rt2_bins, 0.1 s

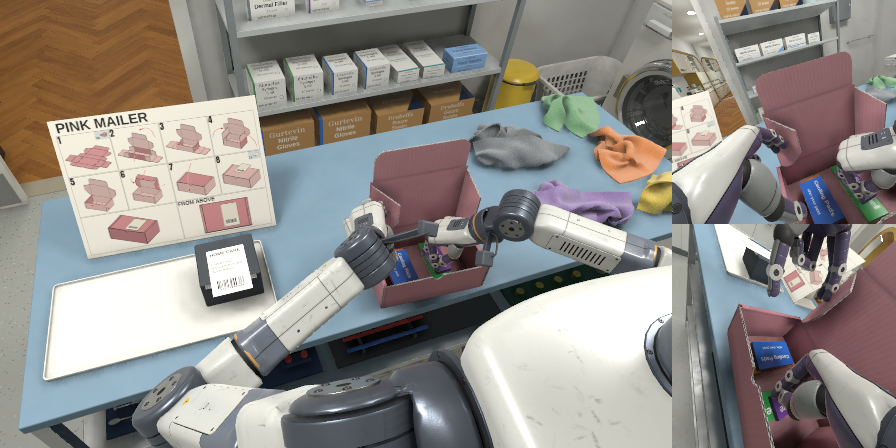R 519 -85 42, 2 0 -100, 67 74 1, 0, tips 15 48 121, 24 46 124, 6 47 123, -10 43 56, -22 42 51. L 530 37 149, 26 -42 -87, -96 -5 -26, 79, tips 15 1 124, 23 -93 126, 6 -94 125, -10 -40 66, -22 -39 60. Base. Camera -34 267 833, 66 -15 -74, -21 -98 1

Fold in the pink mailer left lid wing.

0 128 128 128 128 128 128 255 128 128 128 128 128 128 128 128 128 128 128 128 128 128 128 139 125 127 128 128 128 44 128 128 128 128 128 128 128 128 128 128 128 128 128 128 128 128 128 128
